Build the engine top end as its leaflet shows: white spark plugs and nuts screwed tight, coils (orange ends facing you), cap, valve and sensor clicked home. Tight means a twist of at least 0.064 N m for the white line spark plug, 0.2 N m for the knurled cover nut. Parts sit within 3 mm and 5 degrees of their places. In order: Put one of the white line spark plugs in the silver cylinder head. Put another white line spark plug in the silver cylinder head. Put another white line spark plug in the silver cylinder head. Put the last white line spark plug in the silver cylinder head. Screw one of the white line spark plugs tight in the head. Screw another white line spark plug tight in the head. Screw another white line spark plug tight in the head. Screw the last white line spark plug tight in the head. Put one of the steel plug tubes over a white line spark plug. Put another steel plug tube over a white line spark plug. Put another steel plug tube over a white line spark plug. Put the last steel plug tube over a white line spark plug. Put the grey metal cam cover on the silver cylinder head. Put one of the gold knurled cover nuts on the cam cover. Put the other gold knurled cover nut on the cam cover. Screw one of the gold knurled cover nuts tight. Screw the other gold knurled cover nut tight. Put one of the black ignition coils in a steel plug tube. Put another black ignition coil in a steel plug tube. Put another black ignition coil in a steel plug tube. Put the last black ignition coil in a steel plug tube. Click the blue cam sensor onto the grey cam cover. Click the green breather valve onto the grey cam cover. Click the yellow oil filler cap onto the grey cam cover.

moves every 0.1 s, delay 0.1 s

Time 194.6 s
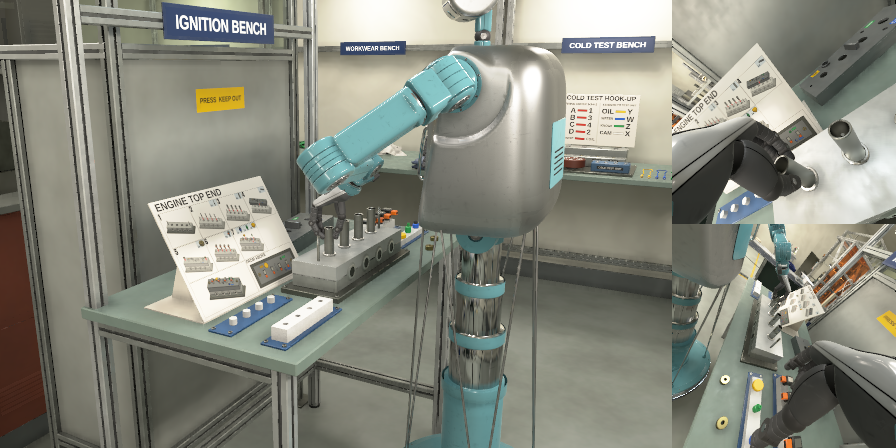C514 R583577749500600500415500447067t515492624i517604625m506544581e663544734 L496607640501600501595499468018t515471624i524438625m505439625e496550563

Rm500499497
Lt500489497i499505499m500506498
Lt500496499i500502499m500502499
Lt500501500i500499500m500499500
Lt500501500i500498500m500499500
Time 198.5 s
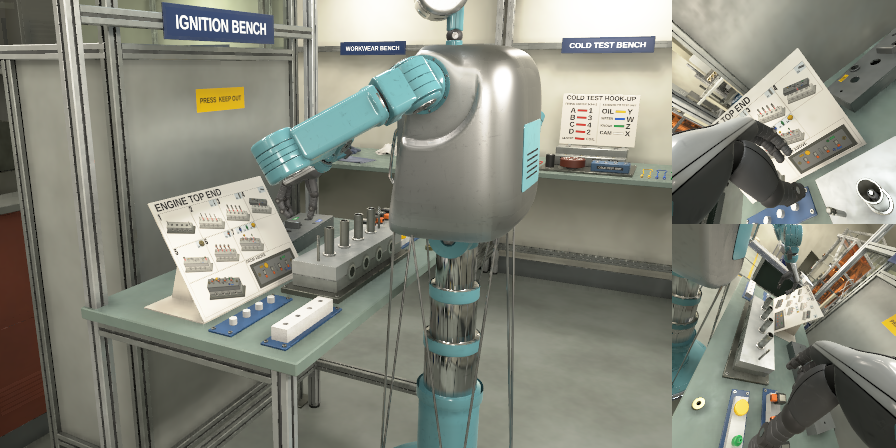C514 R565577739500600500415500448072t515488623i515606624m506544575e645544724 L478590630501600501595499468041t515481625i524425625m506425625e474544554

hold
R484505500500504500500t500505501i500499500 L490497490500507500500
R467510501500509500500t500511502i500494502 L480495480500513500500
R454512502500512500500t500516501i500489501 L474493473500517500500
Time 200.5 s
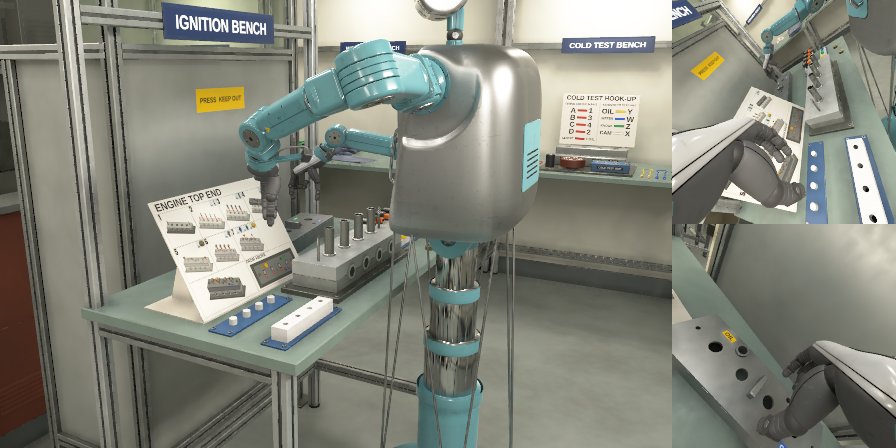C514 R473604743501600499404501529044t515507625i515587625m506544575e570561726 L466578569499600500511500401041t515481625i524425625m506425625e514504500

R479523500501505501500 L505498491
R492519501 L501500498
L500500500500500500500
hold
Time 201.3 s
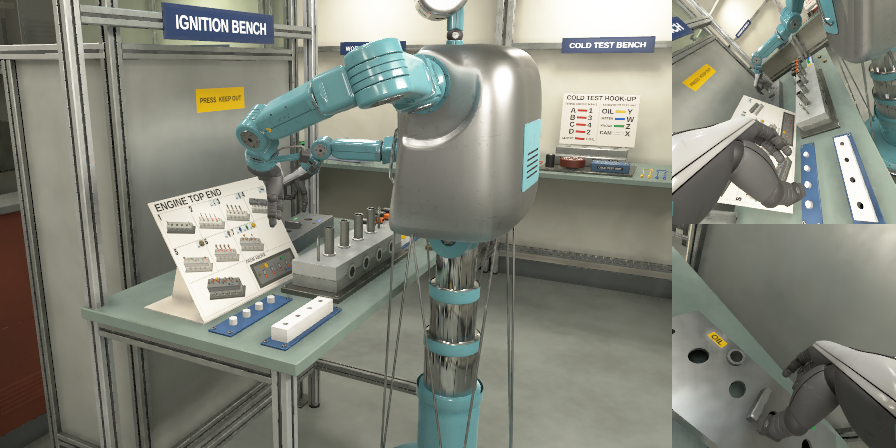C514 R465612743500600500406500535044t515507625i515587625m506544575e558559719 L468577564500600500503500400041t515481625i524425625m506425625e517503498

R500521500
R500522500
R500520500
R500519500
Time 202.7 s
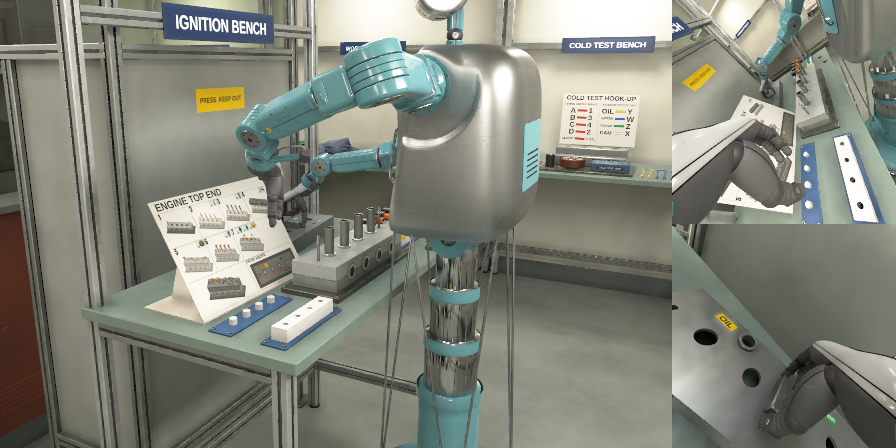C514 R465626743500600500406500535038t515510625i515582625m506544575e555560715 L468577564500600500503500400041t515481625i524425625m506425625e517503498

Rt500503500i500495500
Rt500503500i500495500
Rt500504500i500501500
Rt500504500i500501500
Ri500495499
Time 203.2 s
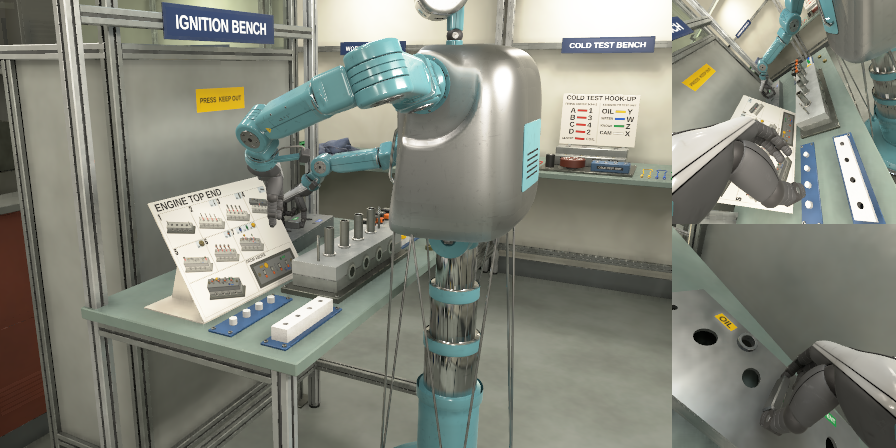C514 R465626743500600500406500535033t515514625i515580626m506544575e555560715 L468577564500600500503500400041t515481625i524425625m506425625e517503498

Rt501513498i501484498m500500497
Rt501521496i502476495
Rt502524495i503475495m500500497
Rt502525494i503474494m500500497
Rm500500497
Rm500500497
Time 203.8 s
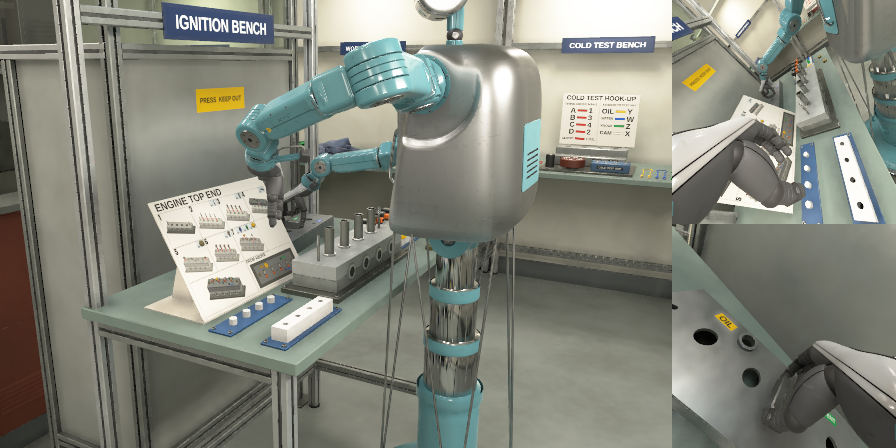C514 R465626743500600500406500535029t515516624i516577625m506544571e555560715 L468577564500600500503500400041t515481625i524425625m506425625e517503498

Rt501524495m500500497
hold
R500499500m500500497
R500496500
R500491500m500500497
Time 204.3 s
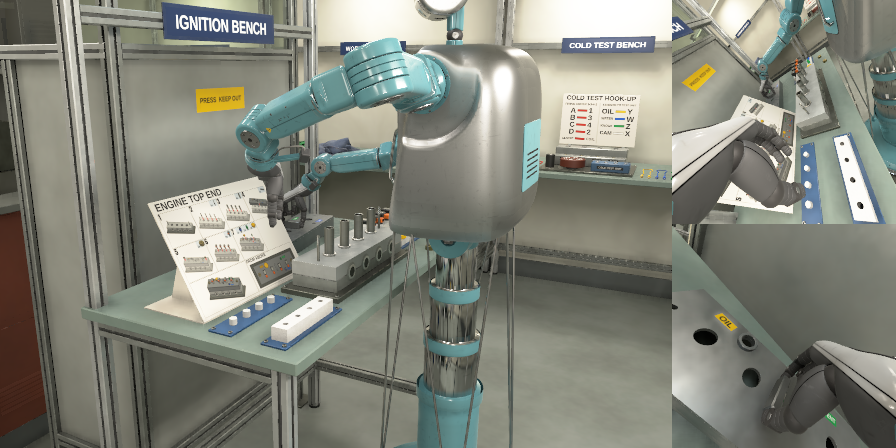C514 R465626743500600500406500535029t515516624i515577625m506544567e555560715 L468577564500600500503500400041t515481625i524425625m506425625e517503498

R500485500
R499480500
R499481499t502525495m500501499
R499480500
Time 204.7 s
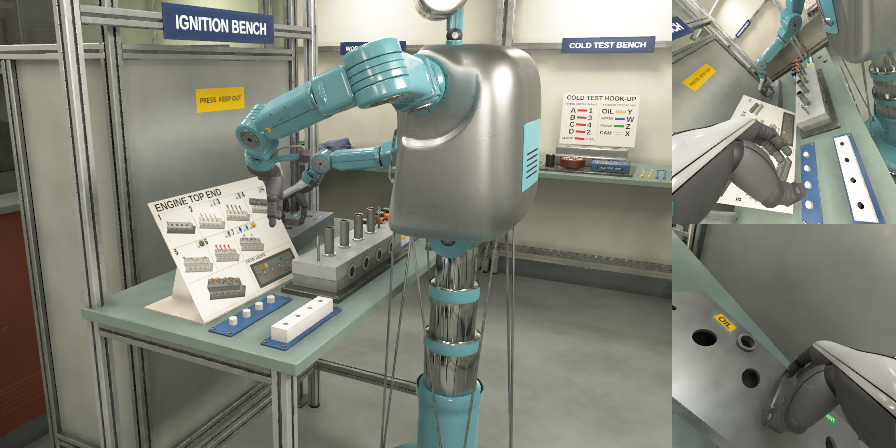C514 R465622743500600500406500535030t515516624i515576625m506544564e557560716 L468577565500600500503500400041t515481625i524425625m506425625e517503498

R499484500
hold
R500496499
hold
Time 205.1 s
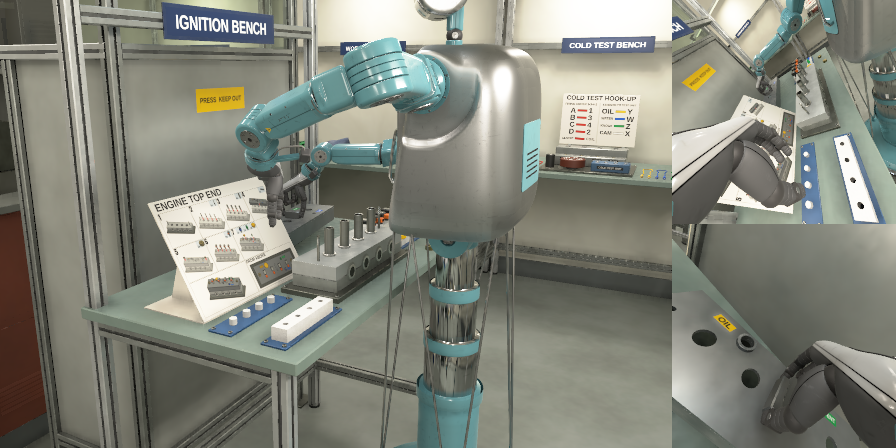C514 R465617743500600500406500535030t515515624i515576625m506545563e558560717 L468577565500600500503500400041t515481625i524425625m506425625e517503498

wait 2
R500491500
R500484500
R500475500
R501469499500501500500
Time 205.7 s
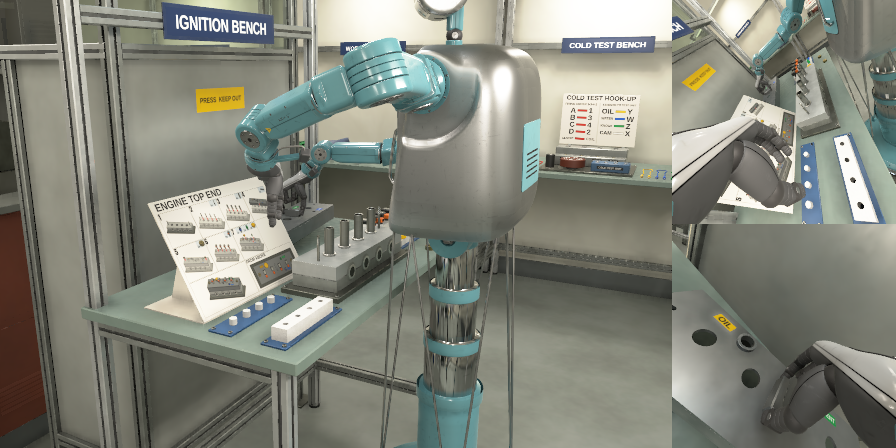C514 R465614743500600500406500535030t515515624i515576625m506545563e558560718 L468577565500600500503500400041t515481625i524425625m506425625e517503498

R505468500500502500500
R511472499
R517477500500501500500
R519479499500501500500 L501500500
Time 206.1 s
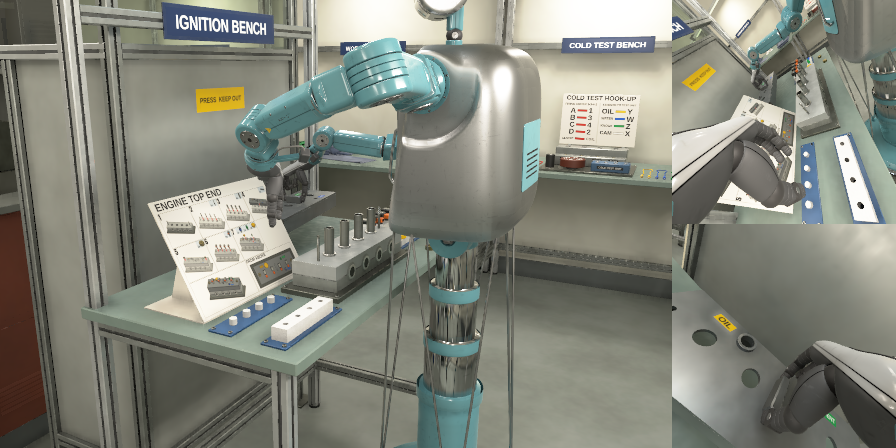C514 R467603743500600500407500537030t515515624i515576625m506545563e561559721 L468577564500600500503500400041t515481625i524425625m506425625e517503498

R521480499500502500500
R521479499
R521480499500501500500
R522479499500501500500
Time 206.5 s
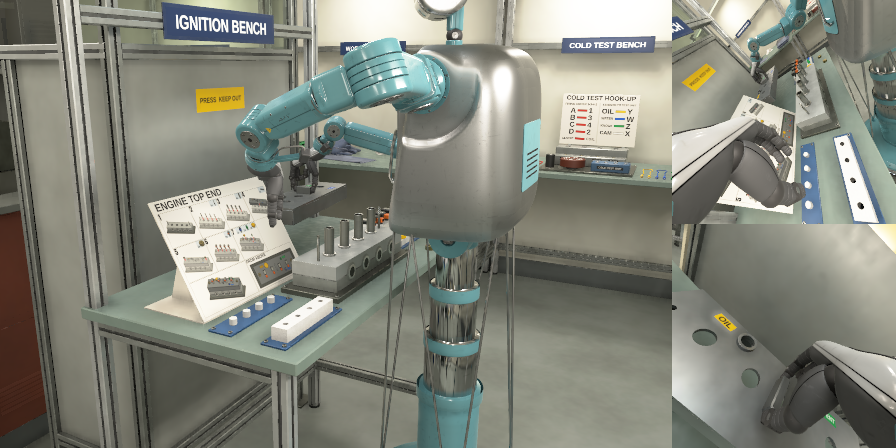C514 R476595743500600500408500539030t515515624i515576625m506545563e569561725 L468577565500600500503500400041t515481625i524425625m506425625e517503498

R526476500500502499500
R529473499e523496513
R531473493500502500500e524497512
R530476484499502500500e521500507
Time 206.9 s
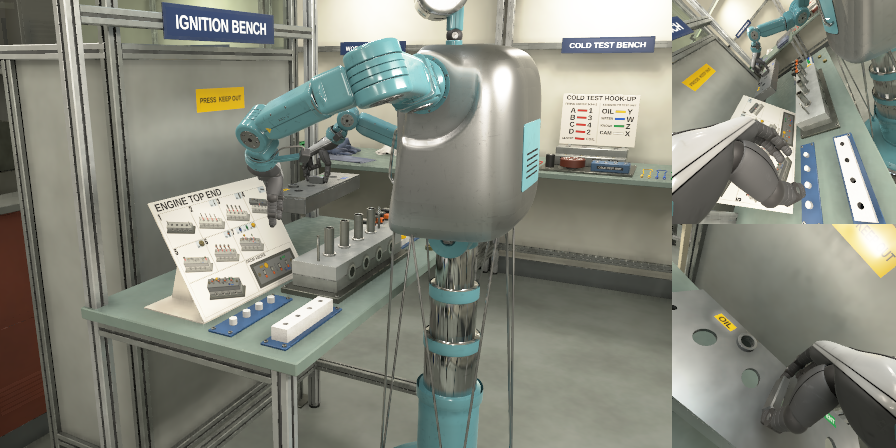C514 R487587743500600501409500541030t516515624i515576625m506545563e578561729 L468577565500600500503500400041t515481625i524425625m506425625e517503498

R522484470499502500500e513505499
R515492458500502499500e504509492
R511497451500503499500e499512488
R511497451
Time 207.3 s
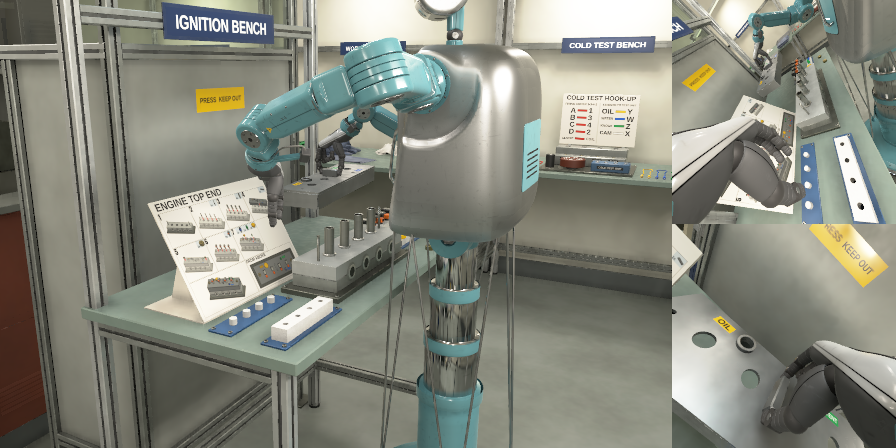C514 R497581731500600501410499543030t515515624i515576625m506545563e585563729 L468577565500600500503500400041t515481625i524425625m506425625e517503498

R511498452499502500500
R512498452499502499500
R511498452500502499500
R511497452
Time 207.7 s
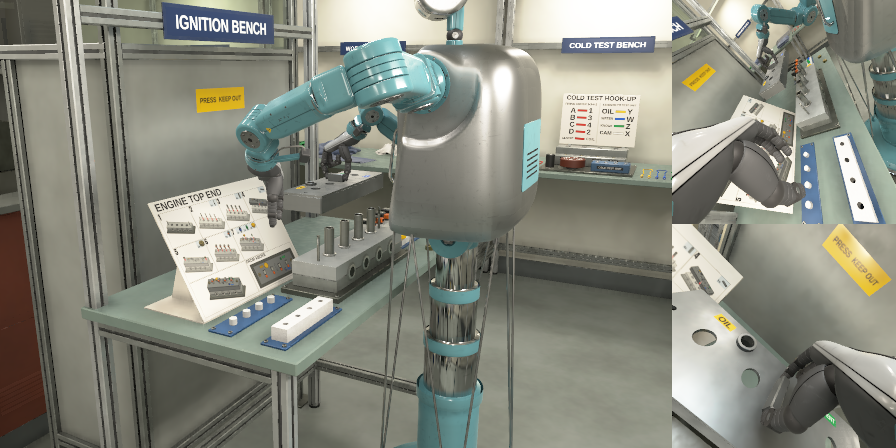C514 R502581710500600500412500547030t515515624i516576625m506545563e583568722 L468577565500600500503500400041t515481625i524425625m506425625e517503498

R511497453
R511497454
R510497460
R508497465e486504488
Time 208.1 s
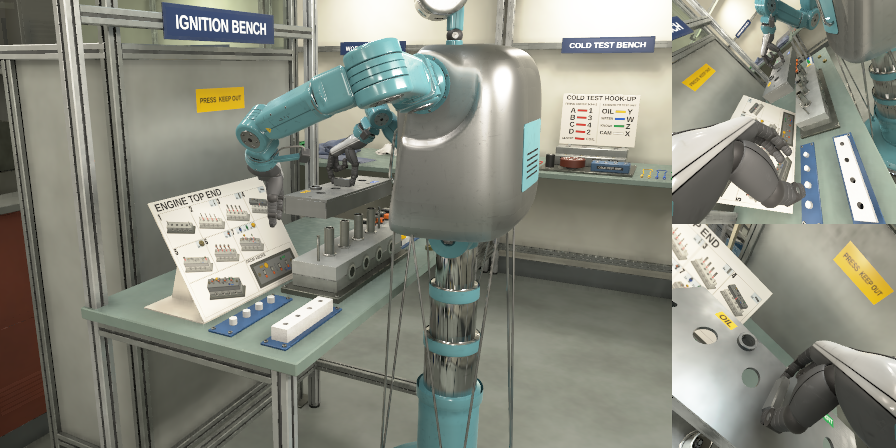C514 R506581690500600501412500548030t516515624i516576625m506545563e577573713 L468577565500600500503500400041t515481625i524425625m506425625e517503498

R506496468499499501500e476479520
R506497472e464455543
R507499477500501499500e459450537
R507501478e463458519
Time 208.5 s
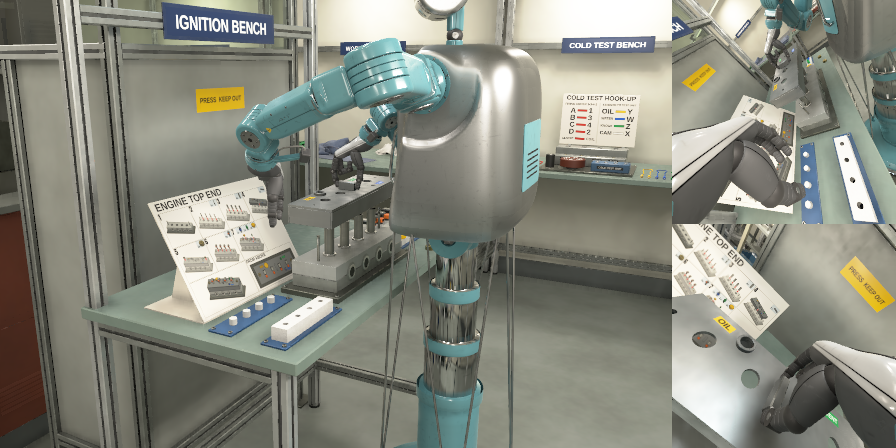C514 R509581676498600500412498547030t516515624i516576625m506545563e568565719 L468577564500600500503500400041t515481625i524425625m506425625e517504498

R505507482e478478505
R503513487e493497498
R502518494e503506498
R501519499e507506500
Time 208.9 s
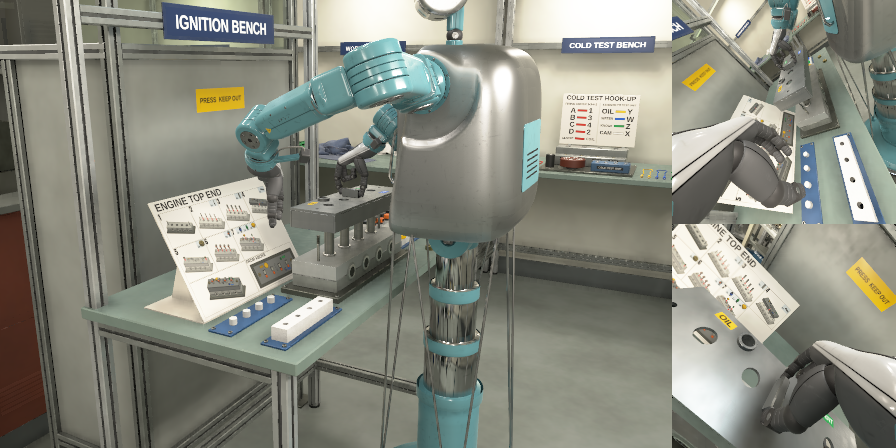C514 R511585668500600501412499548030t516515624i516576625m506545563e558556723 L468577564500600500503500400041t515481625i524425625m506425625e517504498

R501518500e508505502
R500513500e506503501
R500506500e503502500
R500500500e501500500
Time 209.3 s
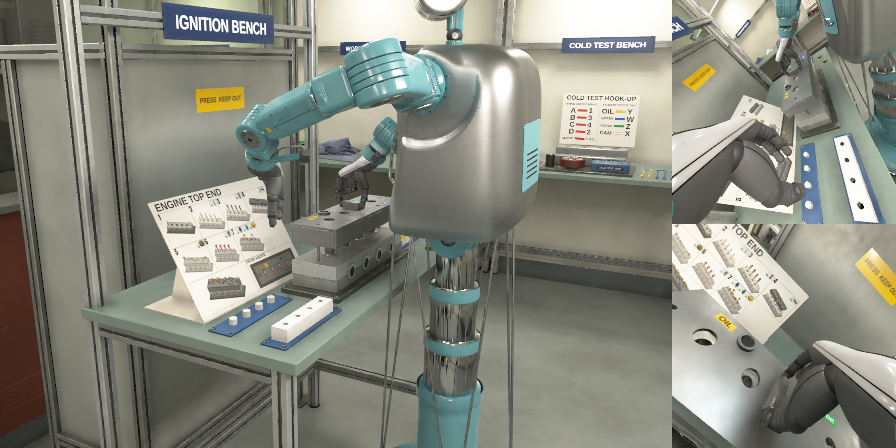C514 R511593668500600500412500548030t516515624i516576625m506545563e561558723 L468577565500600500503500400041t515481625i524425625m506425625e517504498

Re499499500
hold
R500497500
R499500501
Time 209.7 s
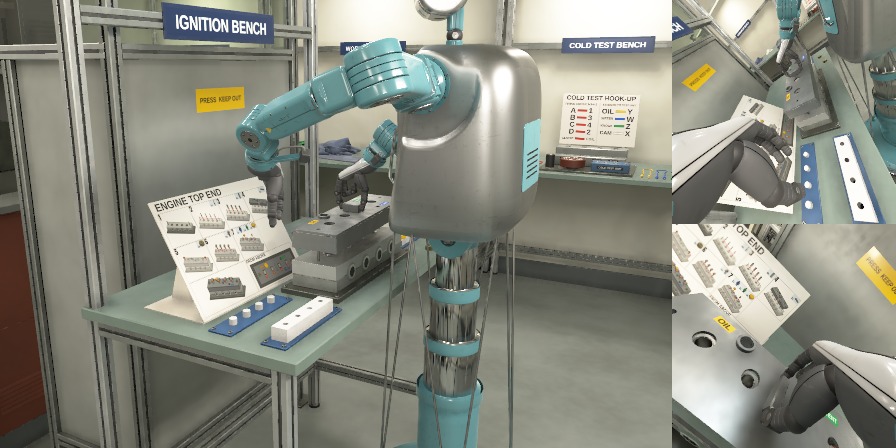C514 R511594668500600500412500548030t516515624i516576625m506545563e562558723 L468577565500600500503500400041t515481625i524425625m506425625e517504498

R499504501
R499504501
R500501501
R500499500
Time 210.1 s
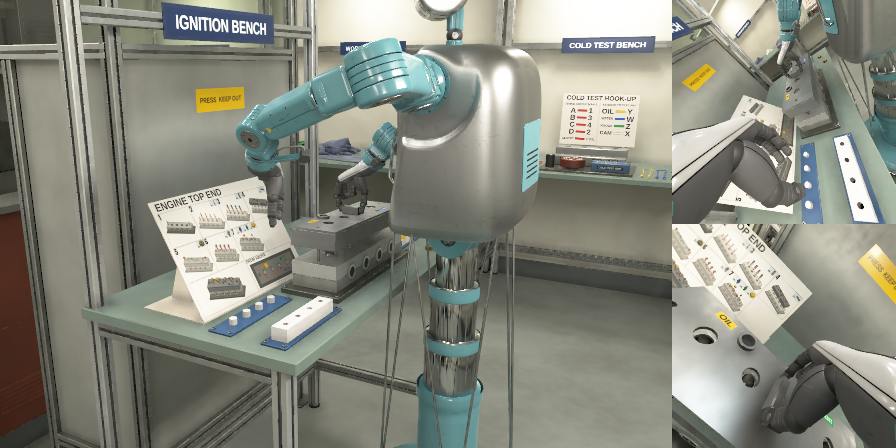C514 R511596669500600500412500548030t516515624i516576625m506545563e562559723 L468577565500600500503500400041t515481625i524425625m506425625e517504498

R500500499
R501500499
R502500499
R501500500
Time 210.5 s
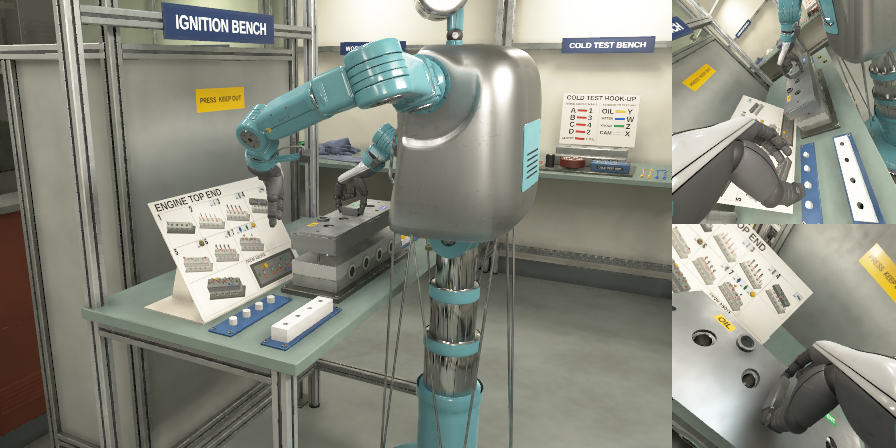C514 R511597668500600500412500548030t515515624i516576625m506545563e563559723 L468577564500600500503500400041t515481625i524425625m506425625e517504498

R500500501
R500500501
R500499500
R500498499
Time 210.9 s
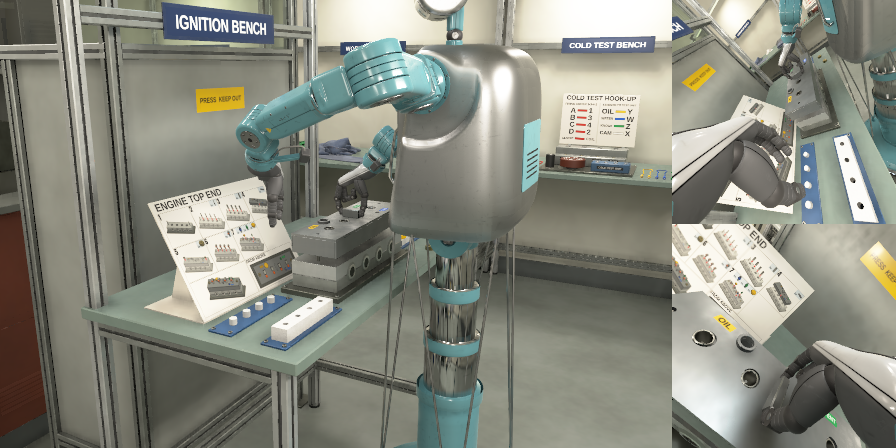C514 R511598669500600500412500548030t516515624i516576625m506545563e563559723 L468577565500600500503500400041t515481625i524425625m506425625e517504498

hold
hold
hold
R499498500
